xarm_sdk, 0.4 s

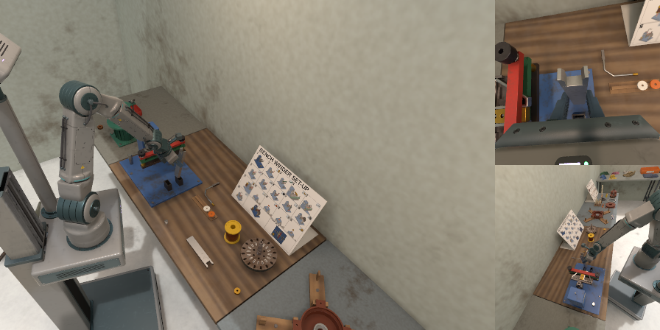R 451 273 988, 45 22 -87, 33 -94 -6, 31. Base. Camera 311 -853 2033, 30 67 -68, 94 -33 9
arm.set_servo_cartesian([451.2, 272.8, 987.6, -175.9, -29.5, 17.5])
arm.set_gripper_position(241)
base.move(0.0, 0.0, 0.0)

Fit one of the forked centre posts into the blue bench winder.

arm.set_servo_cartesian([453.5, 282.5, 976.4, -175.1, -33.0, 16.2])
arm.set_gripper_position(3)
